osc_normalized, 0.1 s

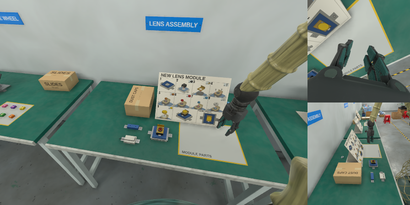R 475 -496 106, 0 1 -100, -97 -24 -1, 43. Base. Camera 132 -22 667, 73 -19 -65, -25 -97 0

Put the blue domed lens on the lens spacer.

[-0.061, -0.164, -0.004, 0.007, -0.005, 0.085, 0.17, 0.000, 0.000, 0.000]
